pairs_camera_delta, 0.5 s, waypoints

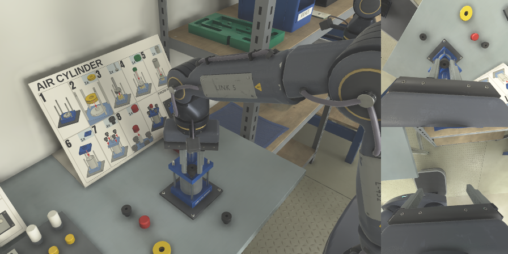R 415 -117 850, 1 78 62, 67 -47 58, 110. L 4 90 700, 1 78 62, -100 -3 5, 23. Base. Camera 650, -1 -78 -62

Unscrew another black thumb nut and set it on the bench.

R: position x=+0 y=+0 z=+0 | L: position x=+1 y=-15 z=-19 rotation rx=+0.0 ry=+3.7 rz=+2.9 grip=-23 | base forward=+0 left=+0 turn_left=+0.0
